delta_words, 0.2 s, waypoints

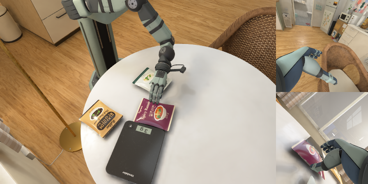R 36 662 460, -19 80 -56, -26 -59 -76, 62, tips 13 3 105, 18 78 106, 3 78 105, -11 78 102. L 372 504 1061, 55 51 -66, -65 -23 -72, 81, tips 13 10 103, 18 -89 104, 3 -89 105, -11 -90 102. Camera 1449, -6 80 60, 100 7 0

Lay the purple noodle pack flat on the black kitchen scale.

R down 16 tipnear 4 tipleft 1 close 8t500504500i500499500m500498500r500498500 L down 1 tipaway 0
